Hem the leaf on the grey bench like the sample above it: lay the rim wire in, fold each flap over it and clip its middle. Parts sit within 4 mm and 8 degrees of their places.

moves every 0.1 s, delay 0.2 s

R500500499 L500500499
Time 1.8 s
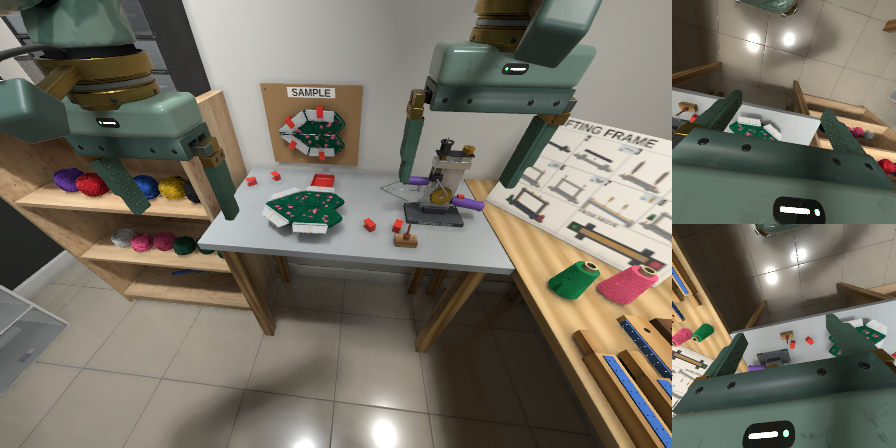C542 R536539311500600500400500509110e597499275 L453546307501600501400501509110e387502277 E506543

hold
B502500498
B504500497
B506499495
B507499493
B509499492
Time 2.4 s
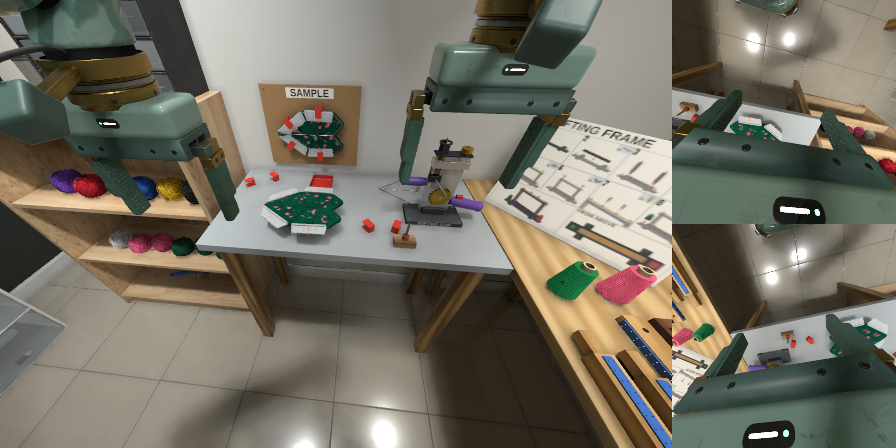C542 R536539311500600500400500509110e596499275 L453546307501600501400501509110e387502276 E506543

B511499490
B513499489
B515499487
L500499500 B516498486
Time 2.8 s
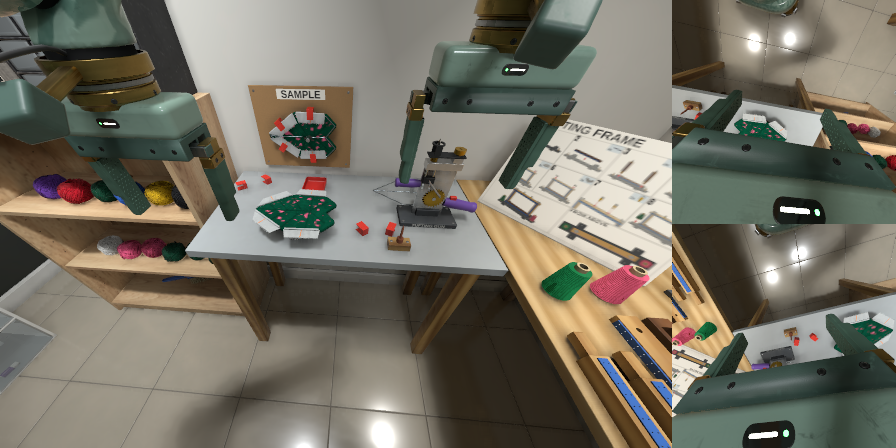C542 R536539311500600500400500509110e596499275 L453546307501600501400501509110e387502276 E506543

R500499500 B517498485
B519498484
B521498482
B521498481
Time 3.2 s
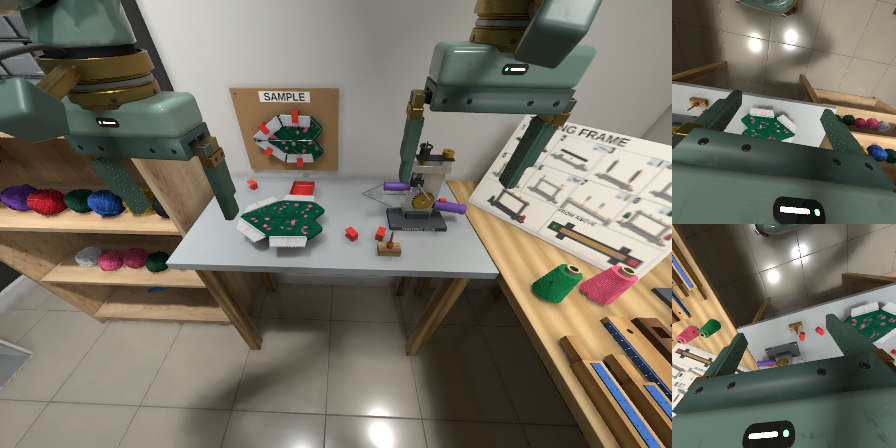C542 R536539311500600500400500509110e596499275 L453546307501600501400501509110e387502275 E506543

B522498480
B523497480
B524497479
B525497478
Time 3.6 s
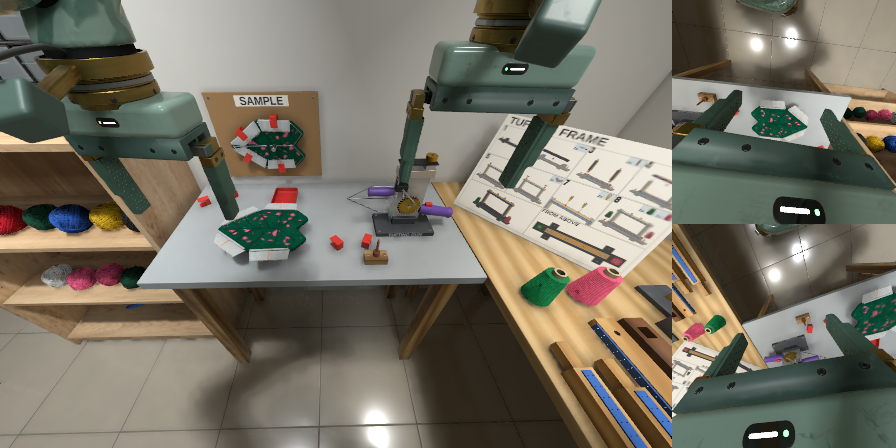C542 R536539311500600500400500509110e596499274 L453546307501600500400501509110e387502275 E506543

B525498478
B525497478
B526497478
B526497478
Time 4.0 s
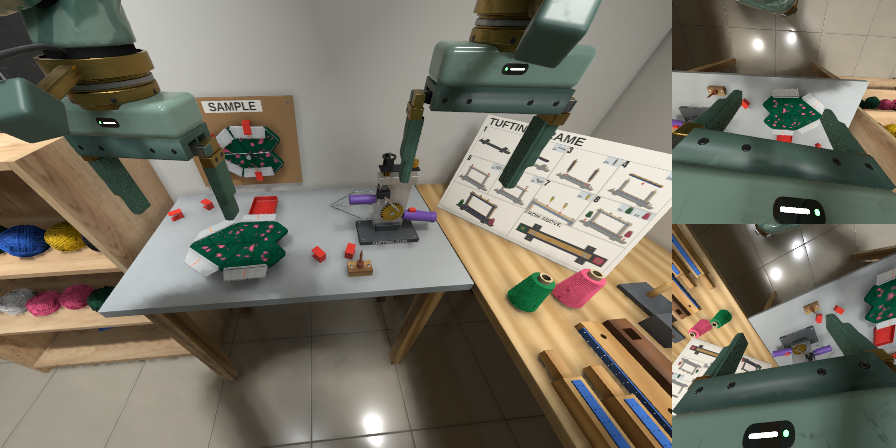C542 R536539311500600500400500509110e596499274 L453546307501600500400501509110e386502274 E506543

B526497477
B525497477
B525498478
B525498479
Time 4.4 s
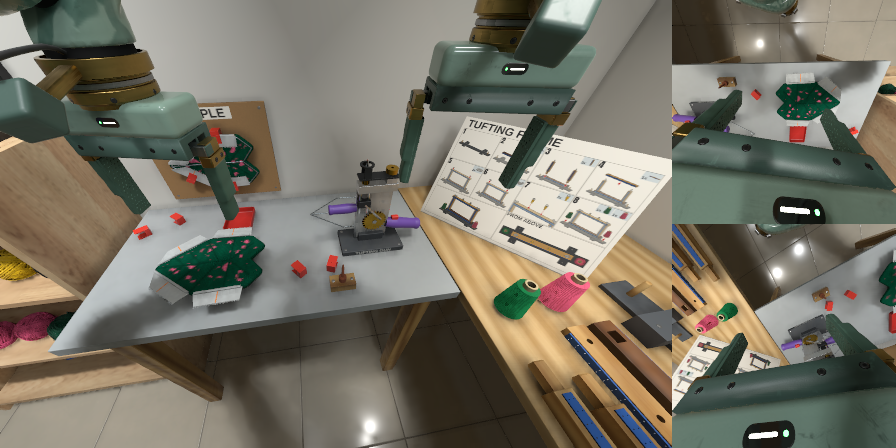C542 R536539311500600499400500509110e596499274 L453546307501600500400501509110e386502274 E506543

B524497479
B524497479
B522498480
B521498481
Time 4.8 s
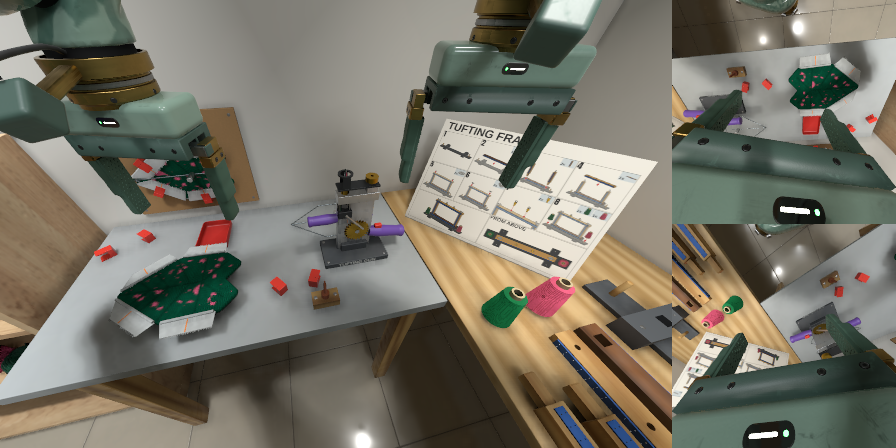C542 R536539311500600499400500509110e596499274 L453546307501600500400501509110e387502274 E506543

B520498482
B519498484
B518498485
B517498486
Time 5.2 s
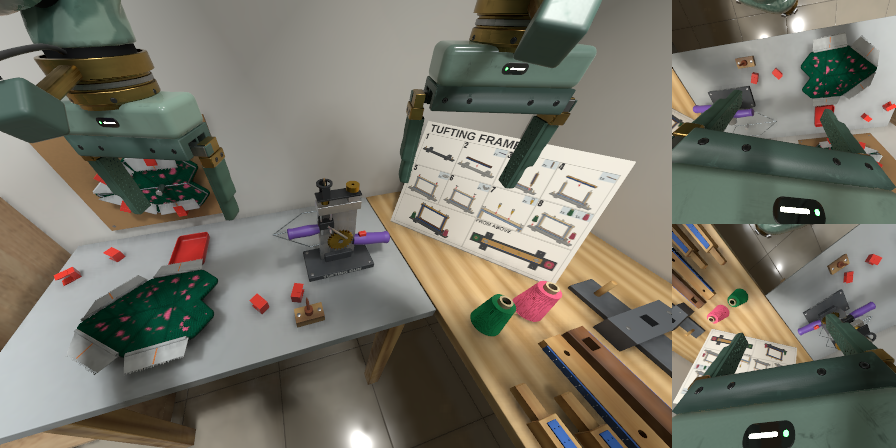C542 R536539311500600500400500509110e596499274 L453546307501600500400501509110e387502275 E506543

B515498486
B513499488
B512499490
B510499492
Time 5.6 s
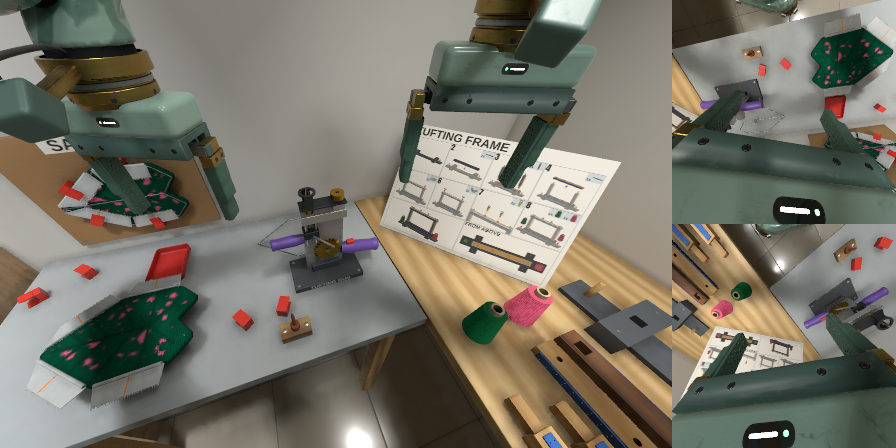C542 R536539311500600499400500509110e596499274 L453546307501600500400501509110e387502275 E506543

B508499493
B506500494
B504500496
hold
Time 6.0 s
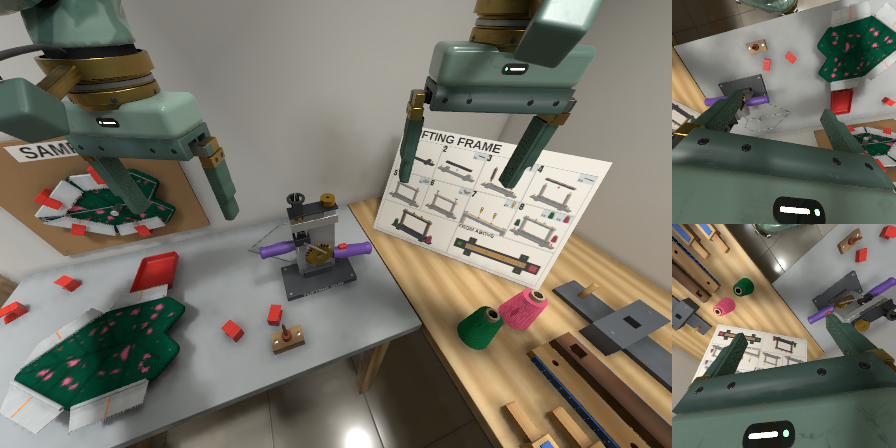C542 R536539311500600499400500509110e596499275 L453546307501600500400501509110e387502276 E506543

hold
hold
E506500
E527500
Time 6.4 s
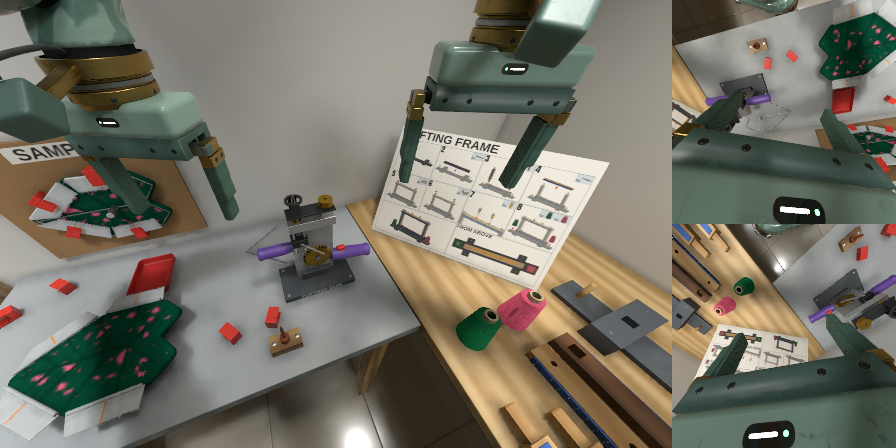C542 R536539311500600500400500509110e596499275 L453546307501600500400501509110e387502277 E506543

E560500
E594500
E621500
E634500
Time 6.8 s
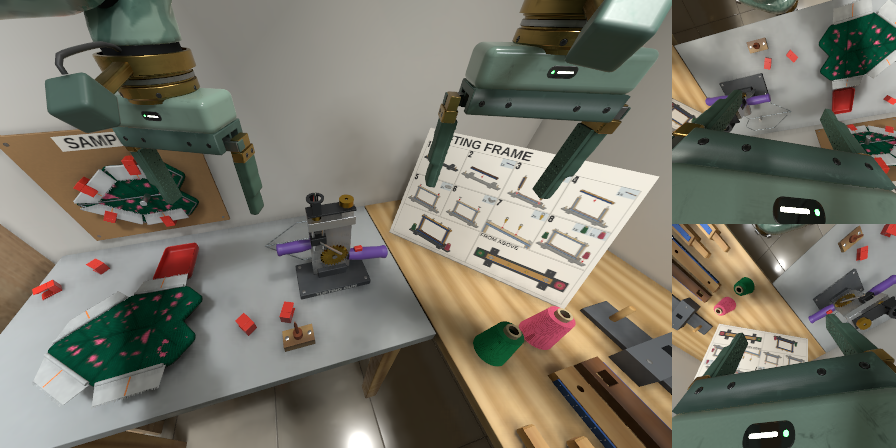C542 R547539306500600500403500523110e602499261 L464546313501600500403501523110e395502292 E514543

E632500
E613500
E580500
hold
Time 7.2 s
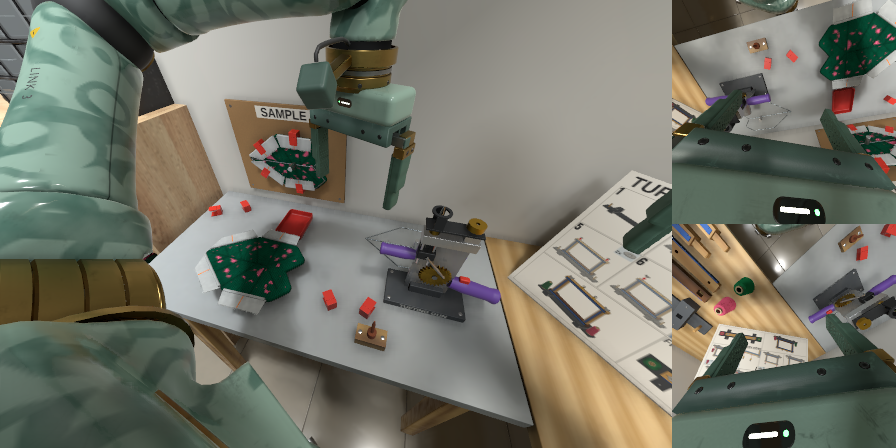C542 R579539270500600500429500571110e603499203 L513546319501600500429501571110e442502338 E545543

hold
hold
hold
hold
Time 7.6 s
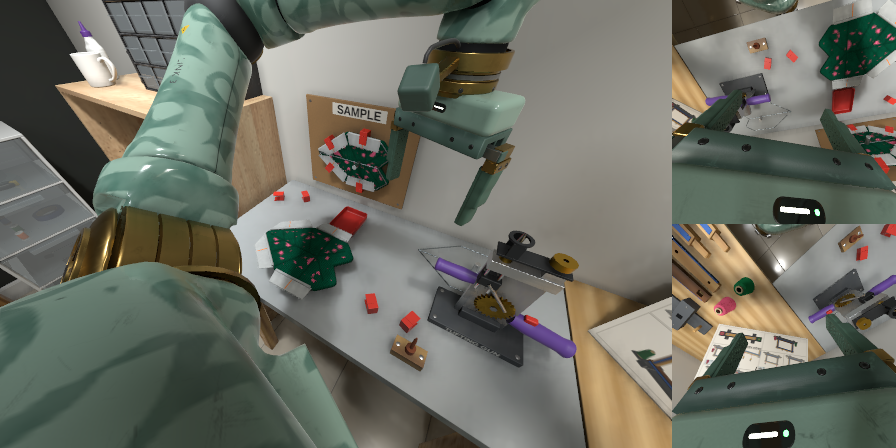C542 R586539252500600500445500584110e595499182 L531546314501600500445501584110e466502347 E557543

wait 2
L502500507500497500460
L506501516500494500460
L514505529500488500460
L521510539500483500470
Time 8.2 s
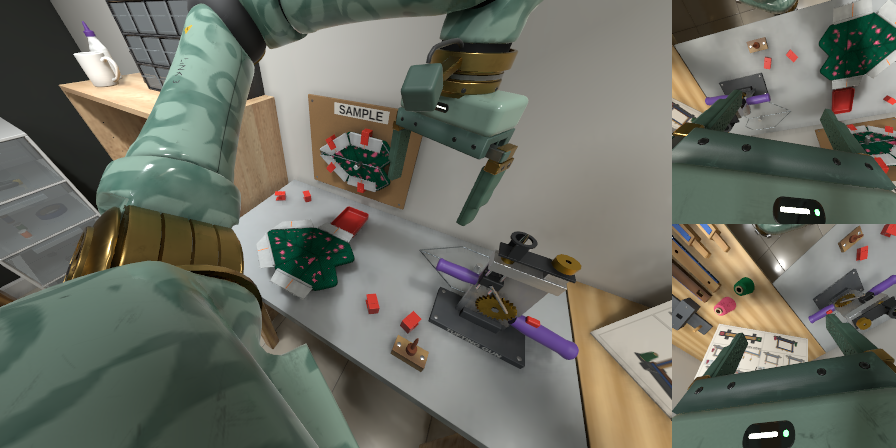C542 R586539252500600500446500584110e594499182 L531546315501600500444501583106e466502348 E557543

L528518542500480500500
L534526540501479500500
L539533533501478500500
L541538525501478500500
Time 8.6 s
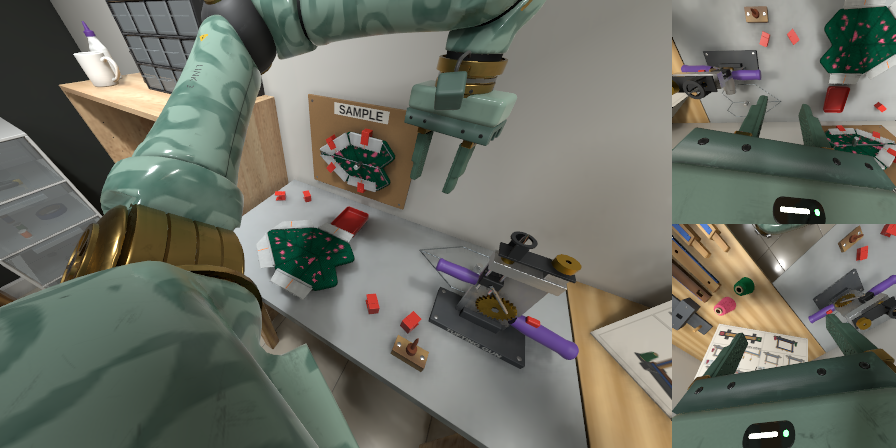C542 R586539252500600500446500584110e594499182 L540550330500600499427501569045e470506349 E557543

L541542517501478499500
L540545510501478499500
L540546504501477499500
L540547499501477499500
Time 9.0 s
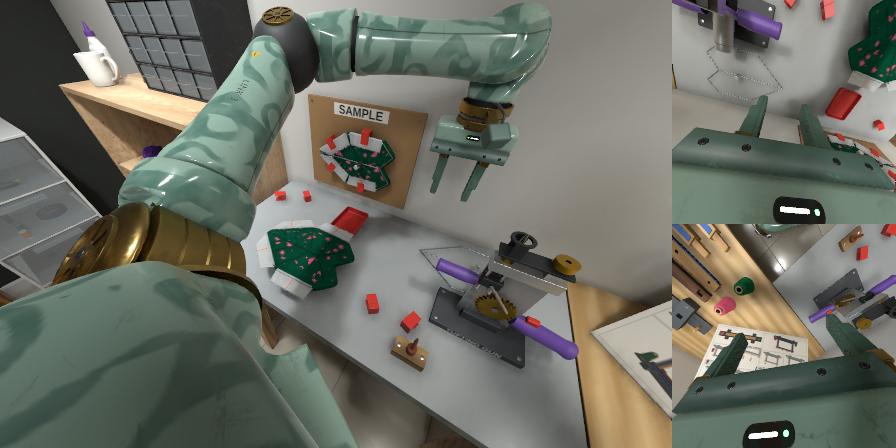C542 R586539252500600500446500584110e594499182 L557566341499600499409500542045e485512349 E557543

L539548493501478499500
L538548490501478499500
L536545487501479499500
L532540486501481498500
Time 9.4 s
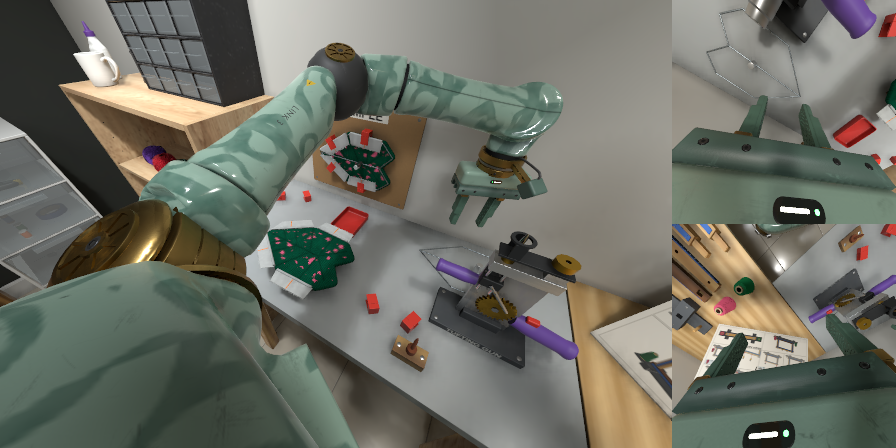C542 R586539252500600500446500584110e594499182 L574586341499600499401499510045e502521344 E557543

L523530488501486498500
L514519492500491499500
L507508495500496499500
hold
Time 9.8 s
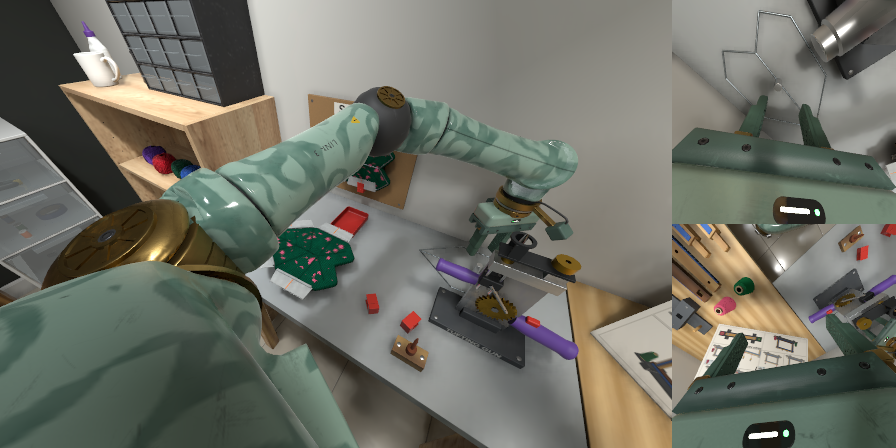C542 R586539252500600500446500584110e594499182 L586603336500600500401500484045e516531337 E557543

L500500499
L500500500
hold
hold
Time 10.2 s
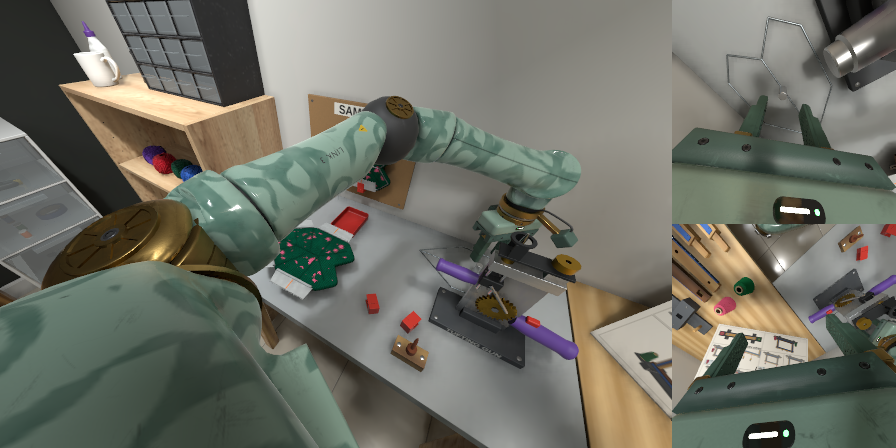C542 R586539252500600500446500584110e594499182 L589606335500600500402500480045e518532335 E557543

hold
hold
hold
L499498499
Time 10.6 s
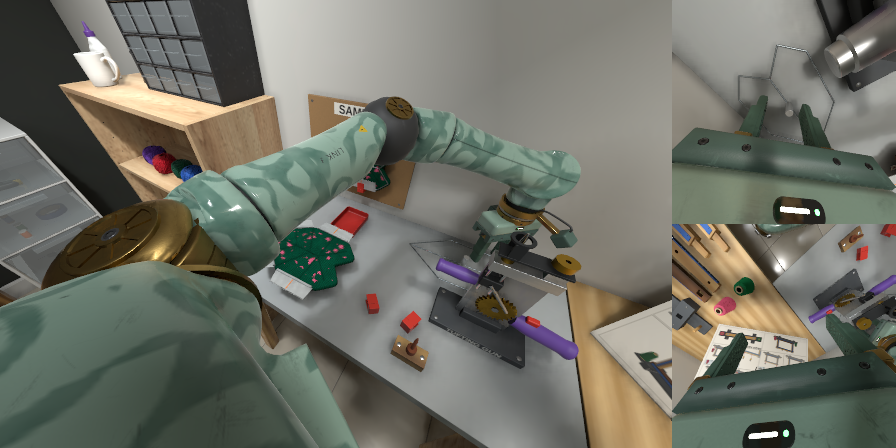C542 R586539252500600500446500584110e594499182 L589606335501600500402500480045e518532335 E557543

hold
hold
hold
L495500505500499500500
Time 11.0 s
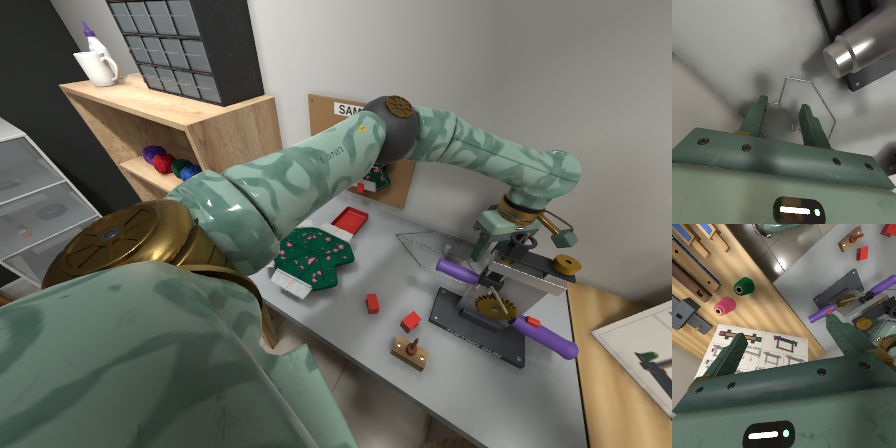C542 R586539252500600500446500584110e594499182 L589605335501600500402500480045e518532335 E557543

L490500510
L482499518500498500500
L478499522500498500500
L480500520500498500500
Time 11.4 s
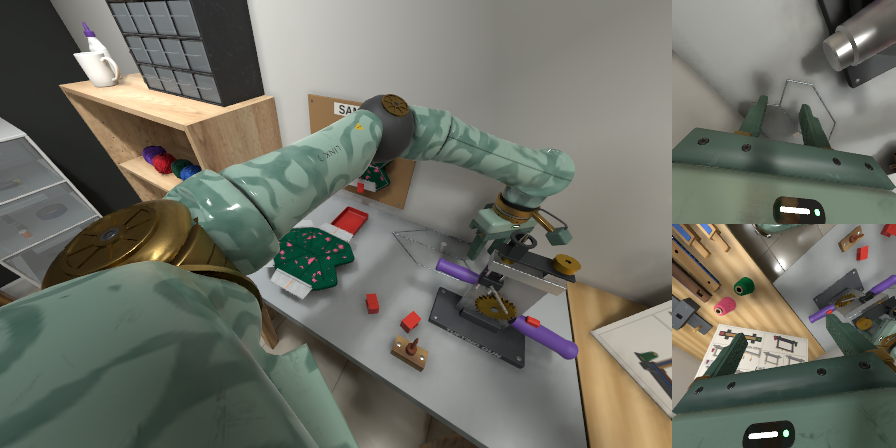C542 R586539252500600500446500584110e594499182 L587605337501600500402500479045e516532337 E557543

L487500513
L493499507
hold
hold
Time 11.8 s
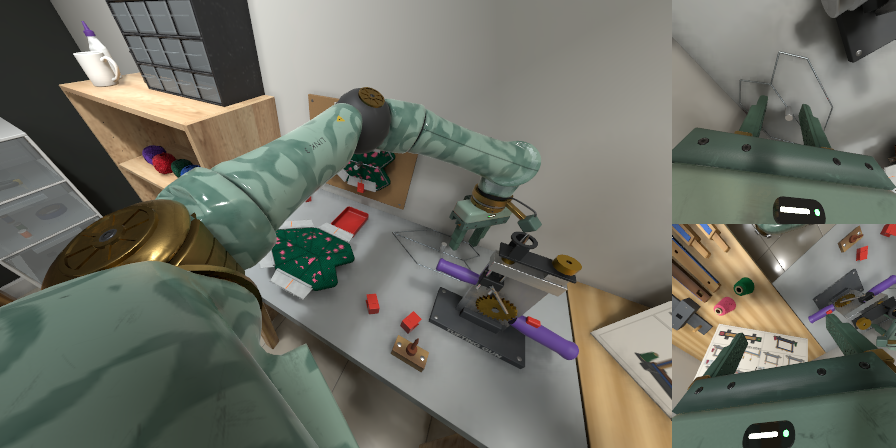C542 R586539252500600500446500584110e594499182 L579606345501600500403501477045e509531342 E557543

L500499499500499500500
hold
hold
L499500500
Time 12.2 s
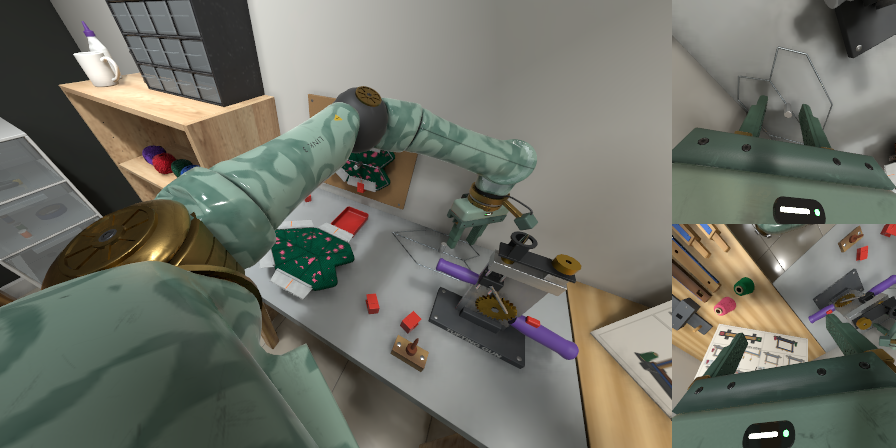C542 R586539252500600500446500584110e594499182 L579605346501600500403500476045e508531343 E557543

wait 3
L494499506e497496502
L489500512
L487500515
L487500514
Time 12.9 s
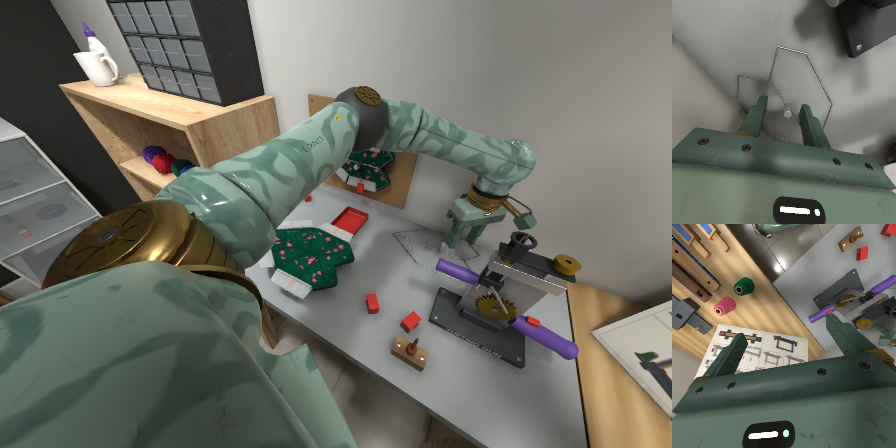C542 R586539252500600500446500584110e594499182 L578606347500600500403500476045e507530343 E557543

L492499508
L497499503
hold
hold
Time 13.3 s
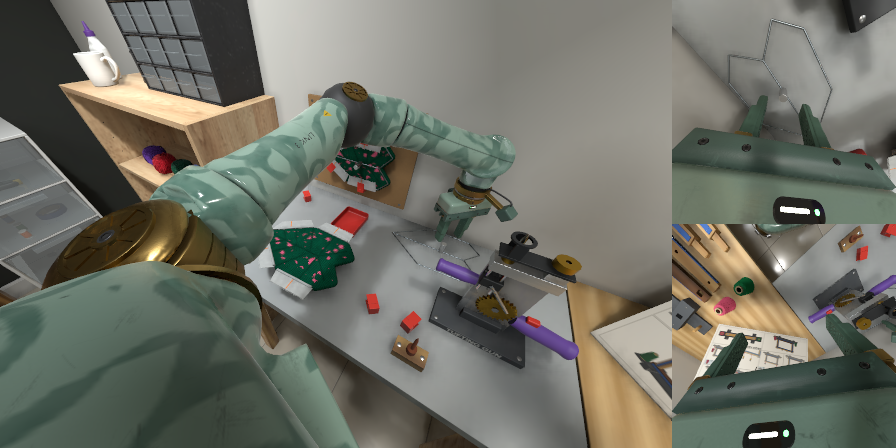C542 R586539252500600500446500584110e594499182 L573606352501600500403501476045e503530346 E557543

hold
L499506500
L499513500501500500500
L500518501
L500520501
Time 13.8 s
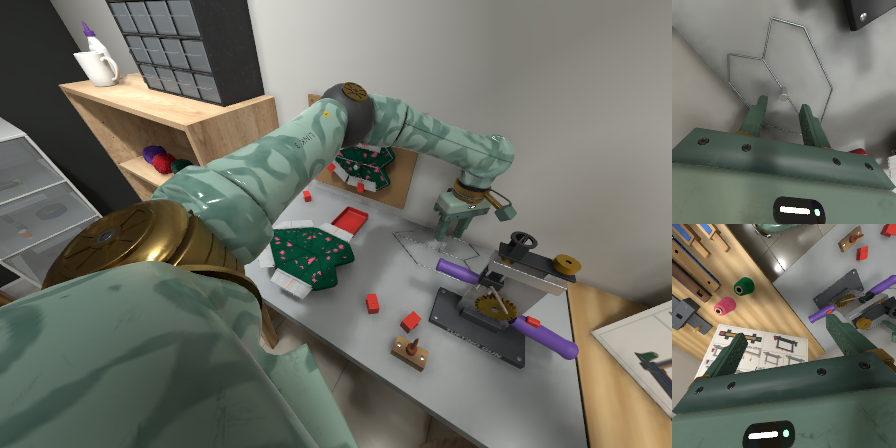C542 R586539252500600500446500584110e594499182 L573607353501600500403501476045e503531346 E557543

L500518500
L499514500
L499507499
hold
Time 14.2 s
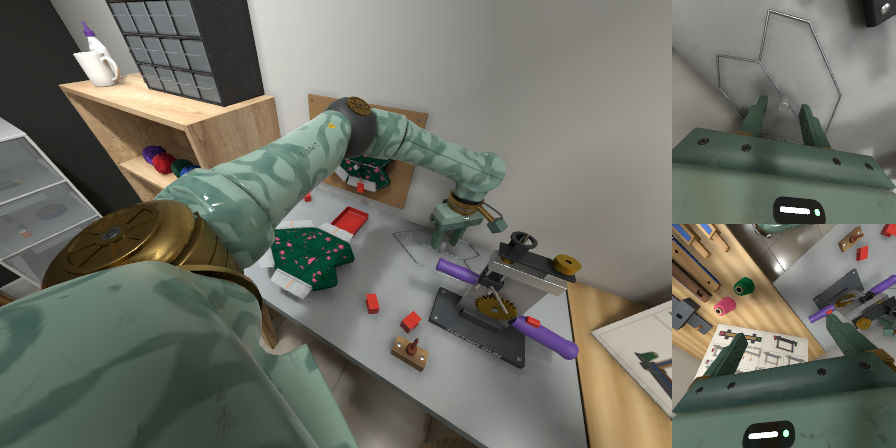C542 R586539252500600500446500584110e594499182 L573615353500600501403501476045e504535346 E557543

L500499500
L500499500500500500460
L500500500500500500460
L499500500500500500463
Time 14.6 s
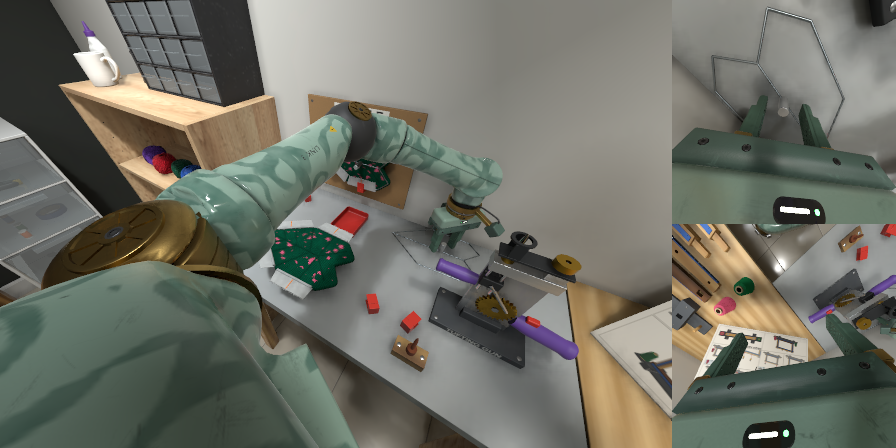C542 R586539252500600500446500584110e594499182 L573617353501600501403501476045e505537346 E557543

hold
hold
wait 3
L500496499
L500492499
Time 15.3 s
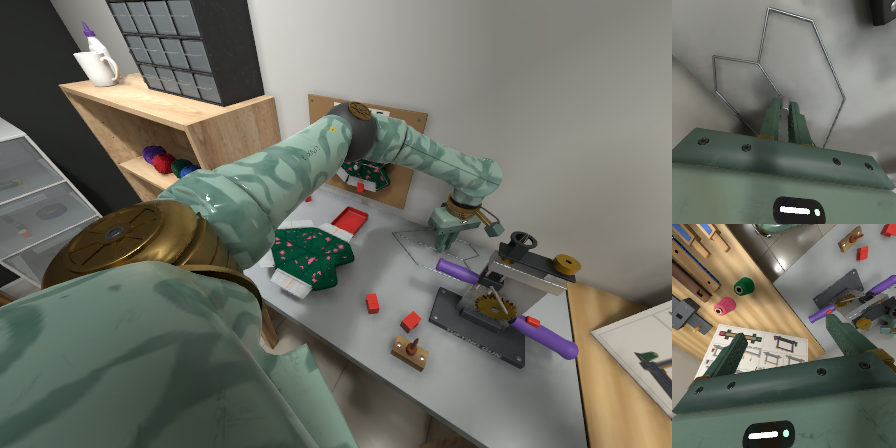C542 R586539252500600500446500584110e594499182 L573617353501600500403501476013e505537346 E557543

L500488500
L499484500
L495480499
L490475498
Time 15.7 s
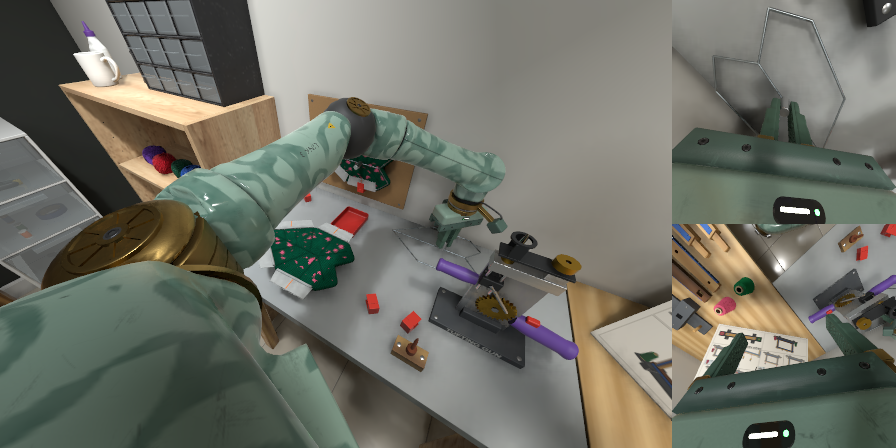C542 R586539252500600500446500584110e594499182 L573613353501600501403501476013e504535346 E557543

L486469497
L485464497
L482457497e478473504
L478450496499499501500e475470503
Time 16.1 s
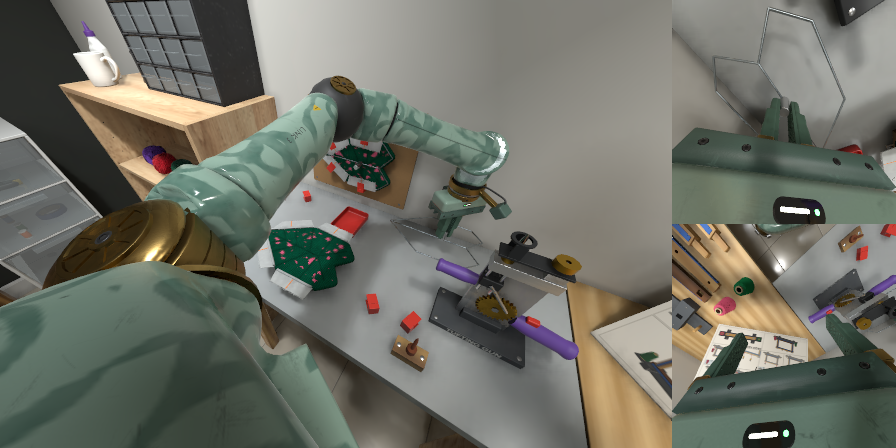C542 R586539252500600500446500584110e594499182 L569602352501600501403501476013e499529348 E557543

Re500500499 L475445495e472469502
L472445495e471471500
L470452495
L469463495
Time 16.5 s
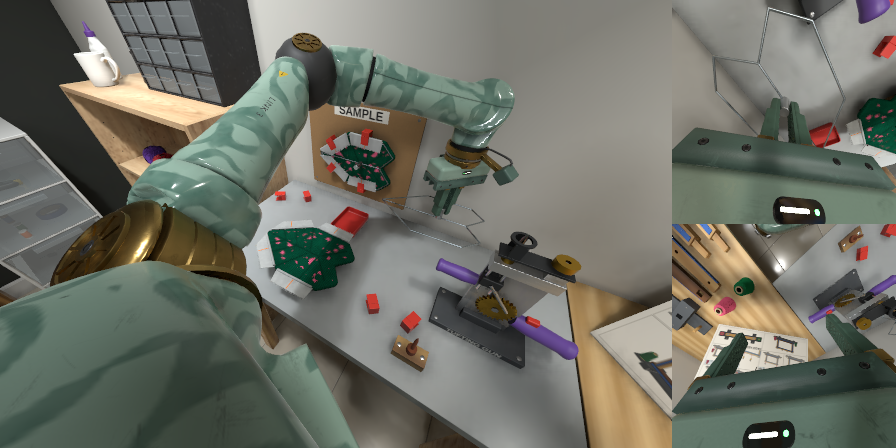C542 R586539252500600500446500584110e594499182 L560581351501600501403501476013e488517349 E557543

L474480495
L481495496
L489501498
L496501500
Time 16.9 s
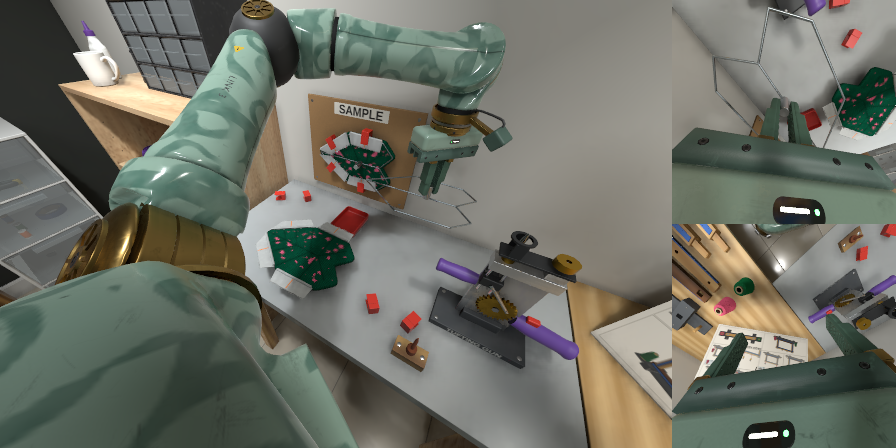C542 R586538252500600500446500584110e594499182 L548568349501600500403501475013e476509350 E557543

hold
hold
B500500501
B500501508
B499504522
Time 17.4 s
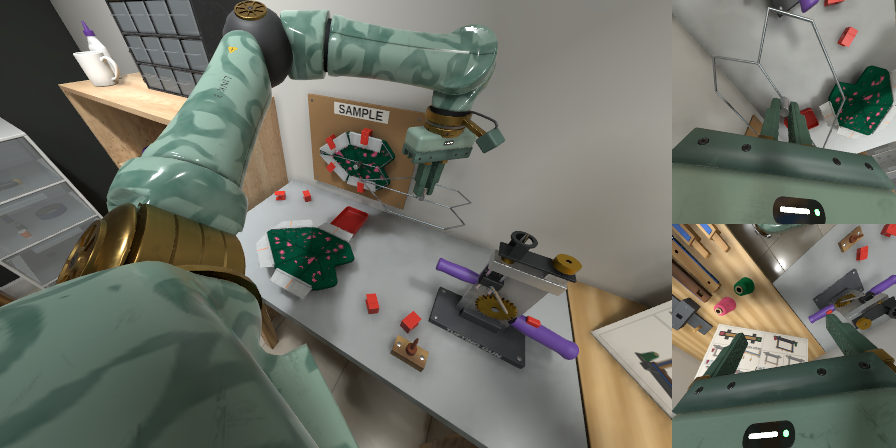C542 R585539252500600500446500584110e594499182 L546569349500600500403500475013e473509350 E557543

B498507538
L498500501499500499500 B497510552
B497511562
B497512568
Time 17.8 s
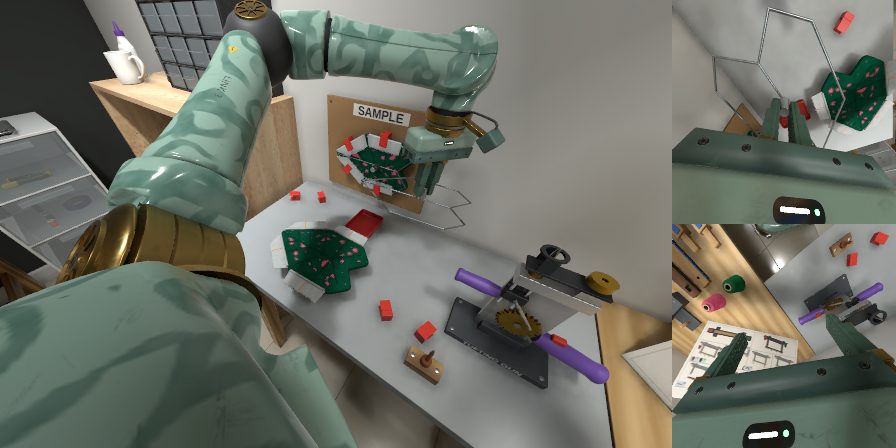C542 R585539252500600500446500584110e594499179 L546569349500600500403500475013e476509350 E557543

B496513572
B496513571
B496511565
B497510556
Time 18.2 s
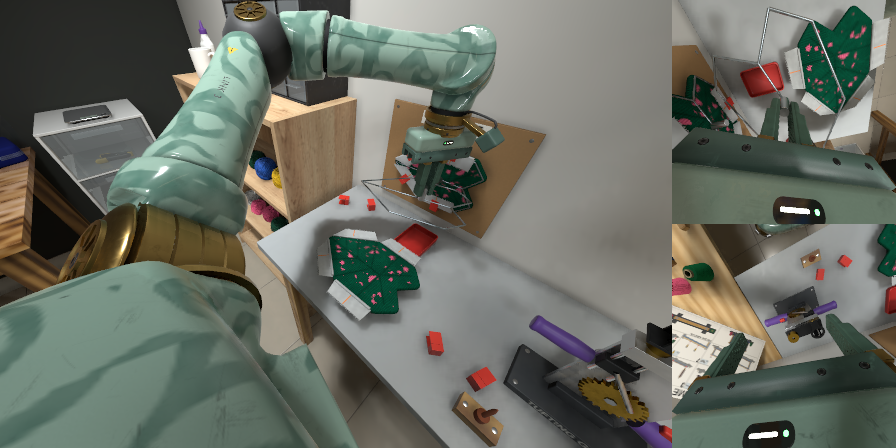C542 R585539252500600500446500584110e594499178 L546569349500600500403500475013e477510350 E557543

B498508543
B499505528
B499502513
hold
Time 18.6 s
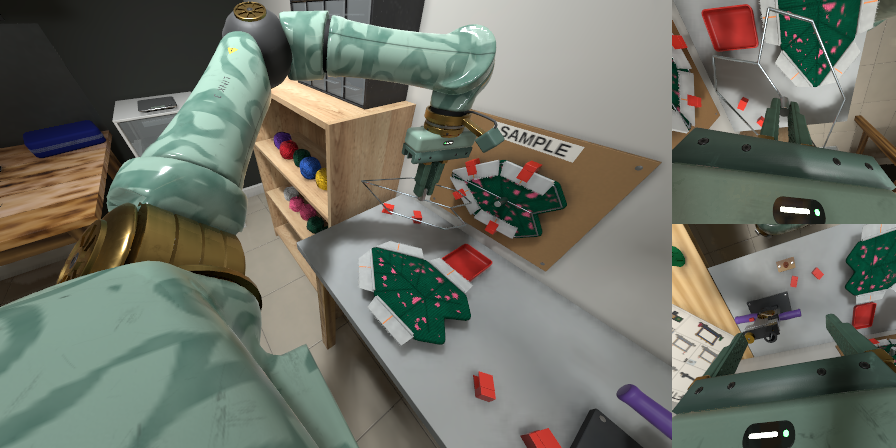C542 R585538252500600499446500584110e594499180 L546569349501600499403501475013e475510350 E557543

hold
hold
hold
L499499500
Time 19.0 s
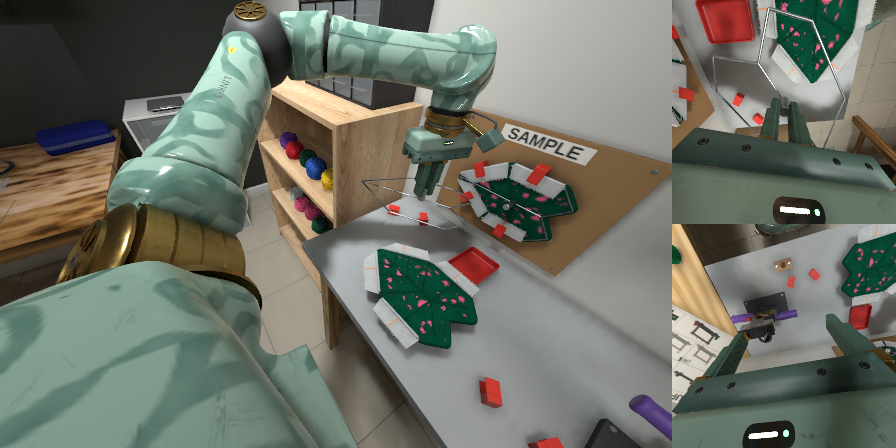C542 R585539252500600500446500584110e594499182 L546569349500600500403500475013e473510351 E557543

hold
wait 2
E494500
E473502
E442504
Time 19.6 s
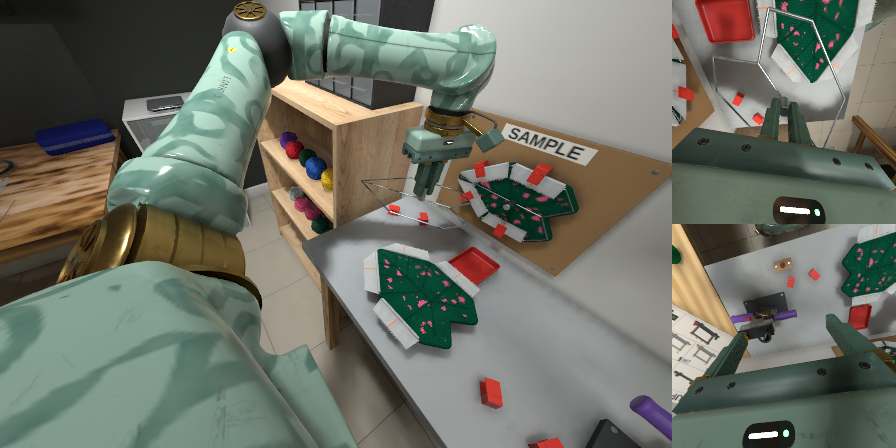C542 R585539252500600500446500584110e594499182 L546569349500600500403500475013e473510350 E557543

E408507
E381509
E366510
E368510
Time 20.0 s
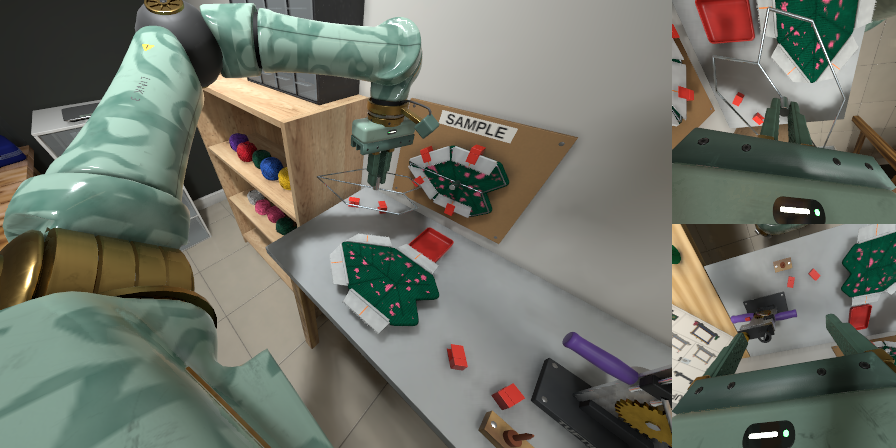C543 R577538273500600500426500568110e603498207 L515568357500600500412500452013e444509340 E543544

E386508
E417506
hold
hold
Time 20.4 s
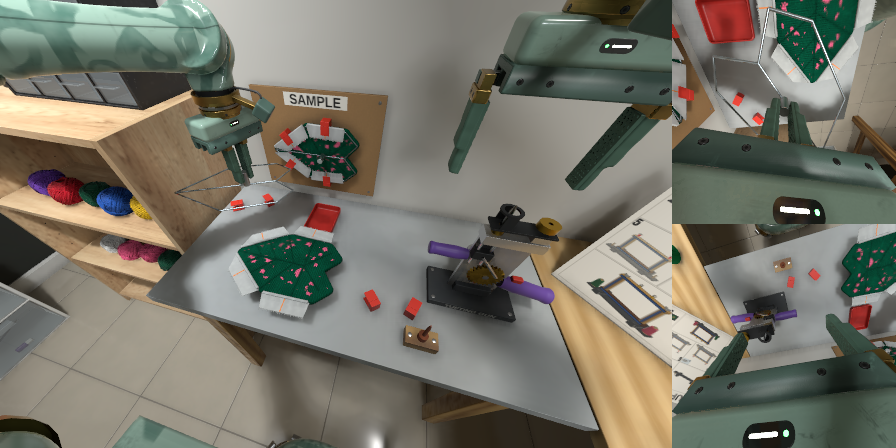C546 R545537307500600500402500520110e601497264 L448567347501600500449500414013e396508296 E512546

hold
hold
hold
hold
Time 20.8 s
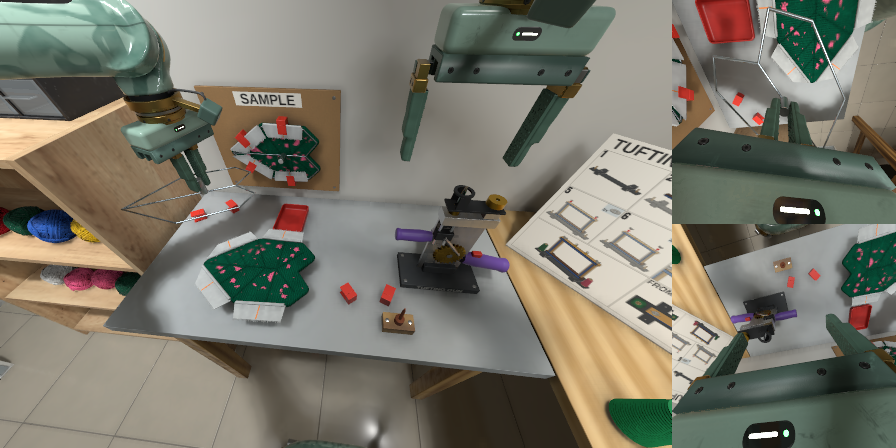C546 R536537312500600500400500509110e596497276 L435567341501600500460500409013e389508284 E505547

hold
L506501495500502500500
L514504489500505500500
L524513481500510500500
L532523475500514500500
L536533472500517500500
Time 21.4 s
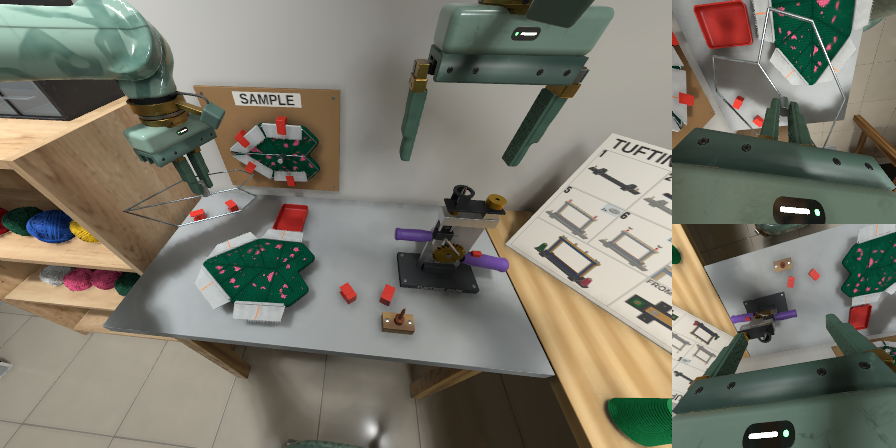C546 R536537312500600500400500509110e596497276 L438568339500600500456500410013e389508284 E505547

L537538472500518499500
L535539473500518499500
L532536476500517499500
L523526481500512499500
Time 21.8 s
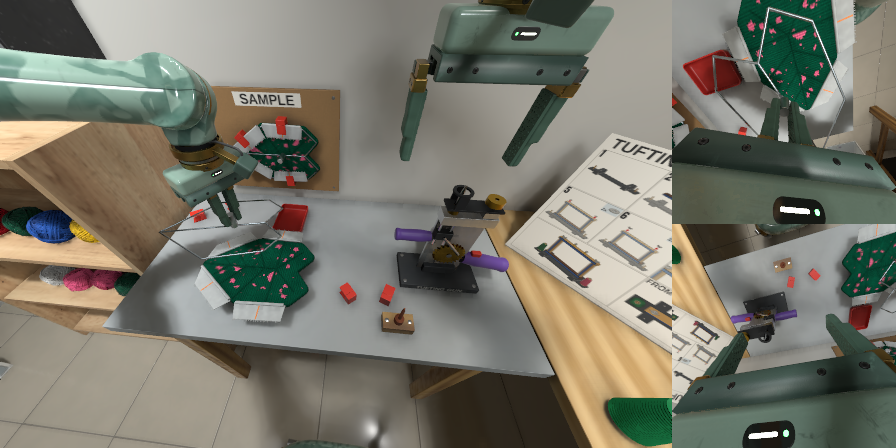C546 R536537312500600499400500509110e596497276 L452581328500600500437500422013e392512289 E505547

L515515488500507499500
L507506494500504500500
L503502498
hold
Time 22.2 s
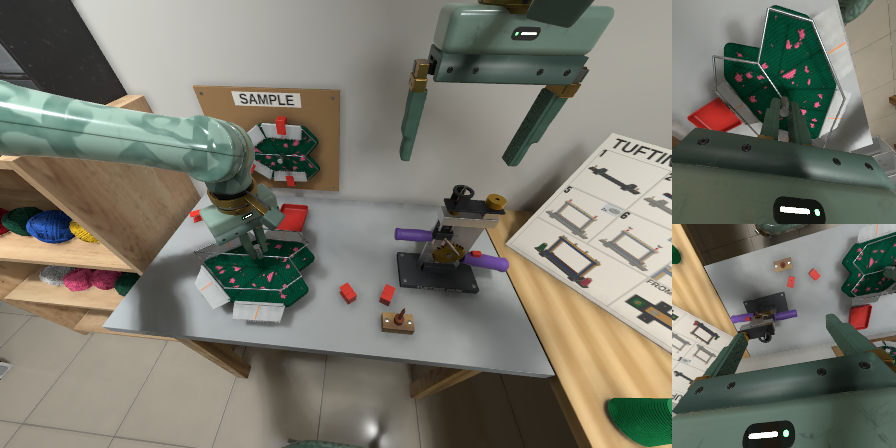C546 R536537312500600500400500509110e596497276 L462593320500600500424500435013e397516295 E505547

hold
hold
L500506499
L500512499
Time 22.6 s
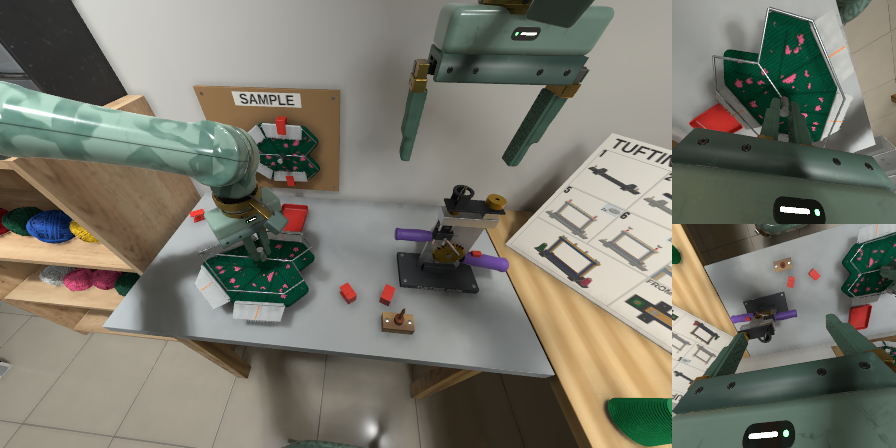C546 R536537312500600500400500509110e596497276 L463594320500600500423500436013e398517295 E505547

L500516500
L500515500
L500512499
L500508499
